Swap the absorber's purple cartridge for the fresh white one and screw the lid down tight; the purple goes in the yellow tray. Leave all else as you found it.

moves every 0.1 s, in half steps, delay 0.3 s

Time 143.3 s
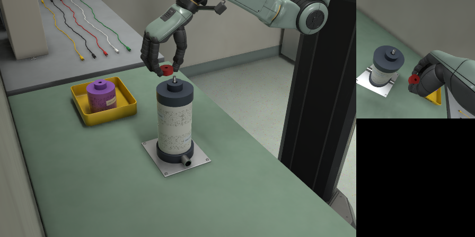C534 R491618489499600500411499454028t520531649i528578650m506579650r484573646e590598529

R514460447498464500500
R511470453500466500500
R509480459500468498500
R508492467498470498500
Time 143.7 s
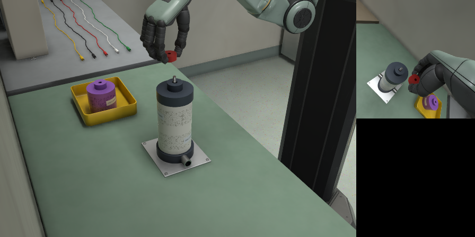C534 R493605478499600501424500435028t520531649i528578650m506579650r484573646e580595525

R506500472498472500500
R506510478500474500500
R505518484500476500500
R503522490498478500500
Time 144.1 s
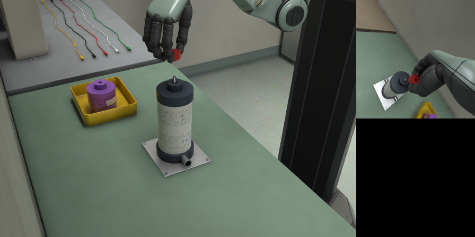C534 R496599467500600500446500416028t520531649i528578650m506579650r484573646e573592521

R500522496498482500500
R500516500500490500500
R500508500
hold
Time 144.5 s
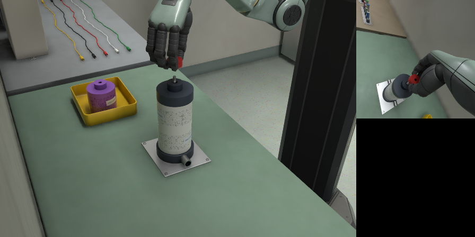C534 R497603464499600500463500407028t520531649i528578650m506579650r484573646e571591520

R500500500500500500500
hold
Rt502514497
hold
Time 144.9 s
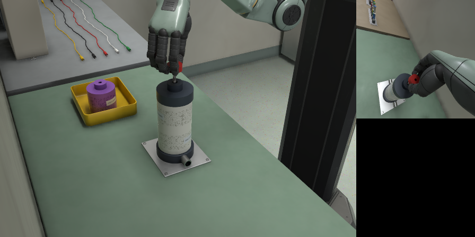C534 R497605463499600500468500405028t520531649i528578650m506579650r484573646e571591521

hold
R500508500
R500516500
R500516502
R500514502
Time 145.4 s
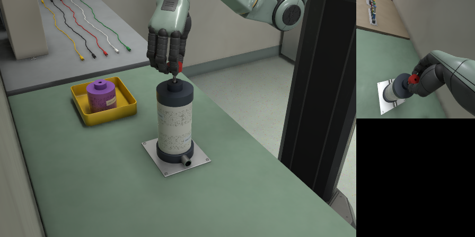C534 R497605464499600500467500405028t521531649i528578650m506578650r484573646e571591521

R500514500
R500512500
R500514500
R500510500500506498500
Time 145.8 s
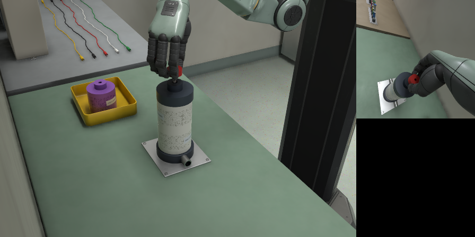C534 R497608464499600500467500405028t521531649i528578650m506578650r484573646e572592521

R500506502500532498500
R500502502500562500500
R502502502500576502500
R502502502500576502500
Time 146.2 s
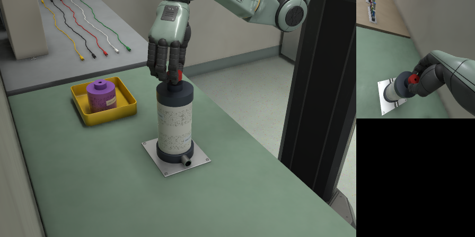C534 R497611463500600500467500406028t521531649i528579650m506578650r484573646e574592521

R502502502500574500500
R502502502500564500500
R502502502500536500500
hold
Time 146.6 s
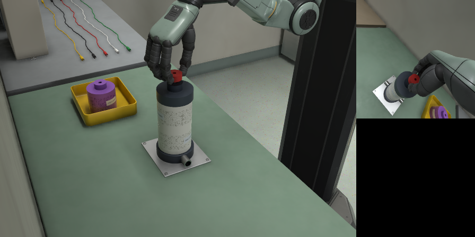C534 R497611463500600500429500430028t521532649i528579650m506579650r484573646e583595522

R502502502502502500500
hold
hold
R486502497t500509498i499493499m500496499
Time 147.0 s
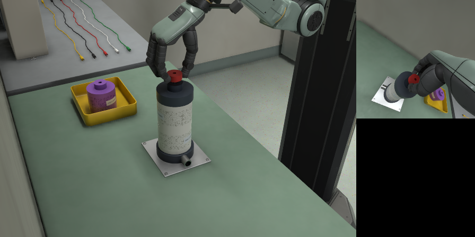C534 R496611463500600499408500461028t521532649i528579650m506579650r484573646e586596520

R473502488500498500500t500502500i500498500m500499500
R474502470500494500500t500502499i500502500m500502500
R477504452500488500500t500505499i500505500m500504500r500501500
R467504452500486502500i500504500m500503500r500502500
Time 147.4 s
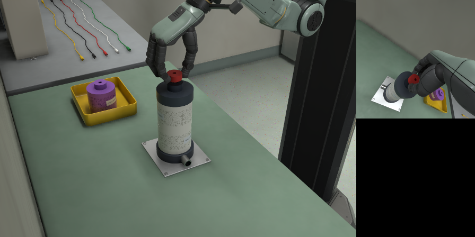C534 R496611463500600500408500461029t521529649i528577649m506577649r484573646e585595520

R454502467500486502500t500511499i500503500m500503500
R452500497498486502500t496507499i500505501m500504501r500504500
R458498523498486502500t495499499i500508500m500508500r500510500
R481498541498484500500t493493499i500509500m500509500r500515500
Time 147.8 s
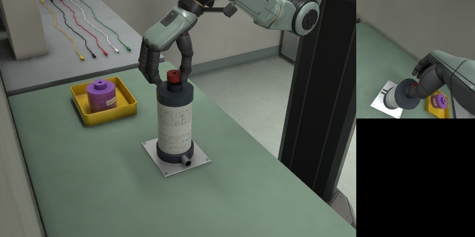C534 R491611455500600501411501454040t525520650i527580649m506580649r484574646e579593516

R505498544498484500500t494490500r500513500
R530502536500486500500t494488500
R549502519500486500500t498487501
R553502494500484500500t501489501
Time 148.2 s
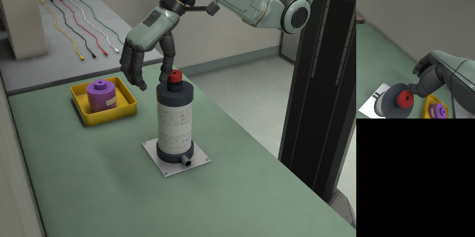C534 R483611458500600500416500445038t522531648i528588650m506587650r484584646e574591516

R546500471500486500500t504493501
R525500454500486500500t506498501
R502502446500486500500t507503500
R477500454500486500500t506507500
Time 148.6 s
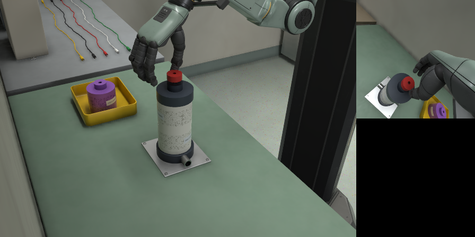C534 R491612463500600500423500436054t513518648i528591650m506591650r484592646e579594520

R460500471500486500500t503512500
R452500499498486500500t498514500
R458500523498484500500t494513500
R477500542500484502500t490508500
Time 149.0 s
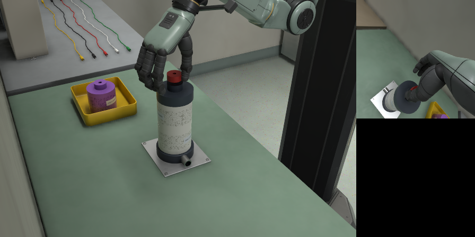C534 R494612454500600500429500429063t521509649i528591650m506591650r484592646e577593517

R502500552500484500500t488499500
R531502544500484500500t491492500
R551502522500484500500t495487501
R557502492500484500500t499488501
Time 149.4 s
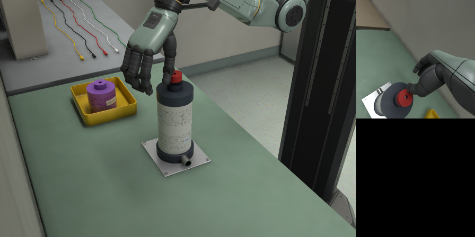C534 R485611455500600500438500421039t525533648i528591650m506591650r484592646e570590516

R548502467500484500500t505491501
R528502450500486500500t509497501
R502500444498486498500t510504501
R477500454498486498500t508511501
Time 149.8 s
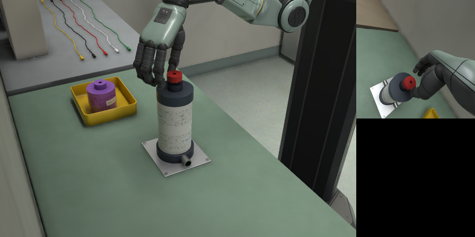C534 R493612461500600500447500415051t510521648i528591650m506591650r484592646e575593520

R458500473500486500500t502516500
R452500501500484502500t497514499
R458498527498484502500t492512499
R481500547498484500500t489502500
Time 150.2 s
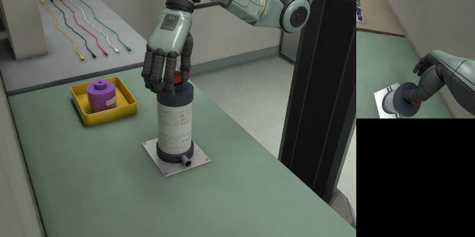C534 R496612452501600500456500410063t523509649i528591650m506591650r484592646e572591516

R506502553500484500500t490495501
R533504540500484500500t493488501
R553502520500484500500t498487501
R557500492500486500500t504488501
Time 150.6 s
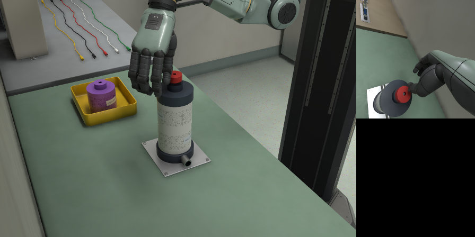C534 R488612454500600500467500406036t522535647i528591650m506591650r484592646e566588516

R550500467500486500500t509494501
R527502452500484498500t511501501
R502502446500484498500t509509501
R475500456498486500500t504513500
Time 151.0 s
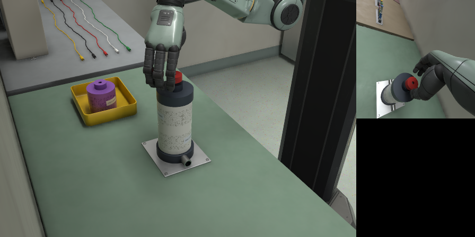C534 R496612460499600500477500403055t509517648i528591650m506591650r484592646e570591519

R456500477498486500500t498514500
R454500505500484500500t493510499
R460500531500484500500t490503500
R482502551498484500500t489495500
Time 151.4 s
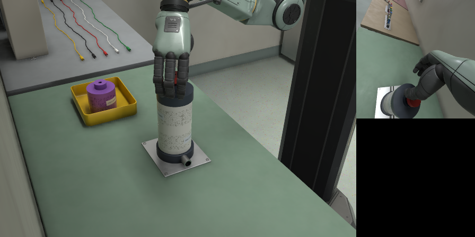C534 R498612450500600500488500401056t529515649i528591650m506591650r484592646e567589515

R508502555498484500500t491489501
R537502543500486500500t497485502
R555502520500486500500t502487502
R557502490500484500500t507492501
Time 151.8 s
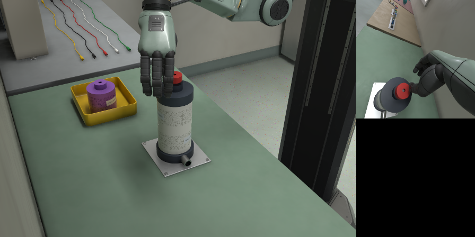C534 R491612452500600501498501400037t522535647i528591650m506591650r484592646e560585515

R546500467500484500500t509499501
R523500454500486498500t509506501
R505500452500486498500t505511500
R515500483t500514500
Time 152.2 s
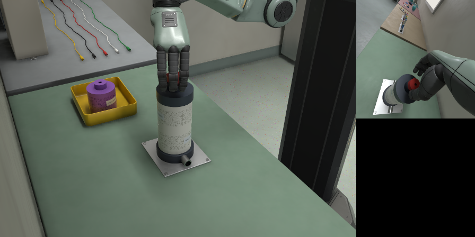C534 R498612460500600500509500400056t511516648i528591650m506591650r484592646e565588518

R529500522t496511499
R512500551t496506499
R484498561t497501499
R455496545t498498500
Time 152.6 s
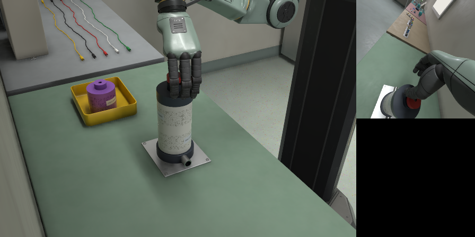C534 R504613452500600501519501402053t524518649i528591650m506591650r484592646e565588515

R442498524
R461500507
R488500501
hold
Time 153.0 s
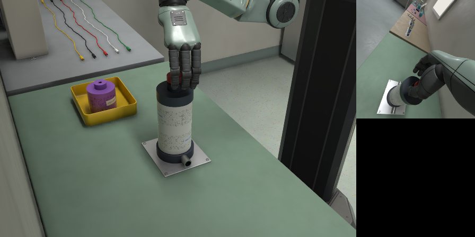C534 R502612463500600500519500402049t520523648i528591650m506591650r484592646e565588519

hold
hold
hold
R498504498
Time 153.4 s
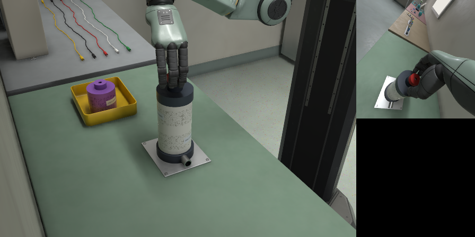C534 R497612464501600500519500402050t520522649i528591650m506591650r484592646e561586519

hold
hold
hold
hold
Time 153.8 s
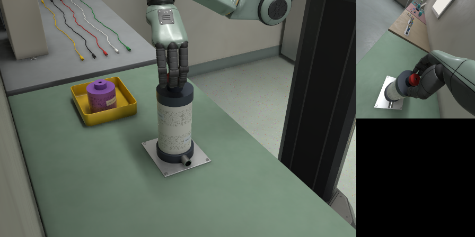C534 R497612464500600500519500402050t520522649i528591650m506591650r484592646e561586519

R498500498t500502500i500499500m500499500r500498500
Rt500505500i500496500m500496500r500495500
Rr500495500
Rt500504500i500496500m500496500r500494500
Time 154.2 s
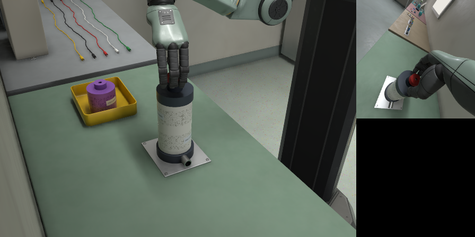C534 R497612464500600500519500402050t520522649i528591650m506591650r484592646e561586519

Rt500504500i500496500m500496500r500494500
Ri500496500m500496500r500494500
Rt500504500i500496500m500496500r500494500
Rt500504500i500496500m500496500r500494500
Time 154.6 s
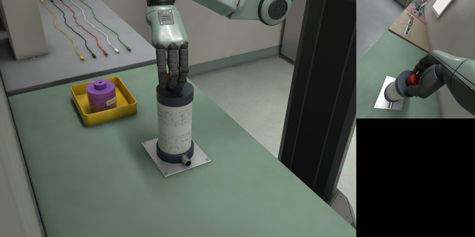C534 R497612464500600500519500402041t520526649i528587650m506587650r484586646e561586519

Rt500504500i500496500m500496500r500494500
R500500500500506500500t500499500i500501500m500496500r500494500
R500500500500536500500t501515496i499492498m500497499r500501500
R500500500500568500500t503531490i499483495m500493497
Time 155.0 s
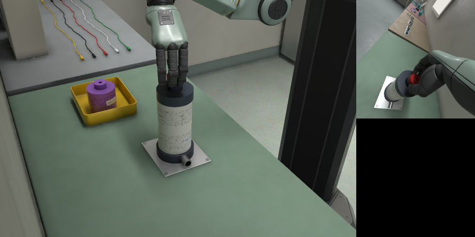C534 R497612464500600500519500402033t520530649i528583650m506582650r484579646e561586519

R502500500500582502500t504539485i499478493m500491496
R502498500500584502500t507540483i499476492m500490496
R500498498500580502500t509538484
R498498498500576502500t512539484i499474492m501487496r500498500
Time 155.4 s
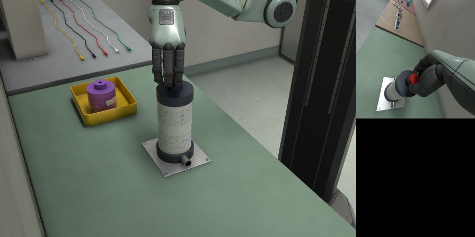C534 R496613464501600500493501400028t517533648i527581650m505579649r484576646e567590520

R498498500500570502500t513539484
R498498500500564502500t514540483i498475491
R500498498500560500500t512537485i498476492m500489496
R500498498500558500500t511533488i498478493m500491497
